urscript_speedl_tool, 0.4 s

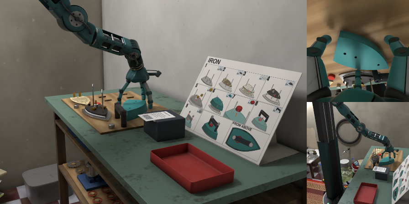R -63 385 1408, 0 100 0, -29 0 -96, 142, tips 0 -80 152, 68 39 152, -69 40 153. Base. Camera 440, 0 26 96, 100 -1 0

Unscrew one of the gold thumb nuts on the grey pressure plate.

speedl(in_tool([0.000, 0.001, -0.020, 0.00, 0.00, 0.00]), a=5)
rq_move(10)
set_thumb([0.000, 0.000, 0.000])
set_index([0.000, 0.000, 0.000])
set_middle([0.000, 0.000, 0.000])
set_base([0.000, 0.000, 0.000])
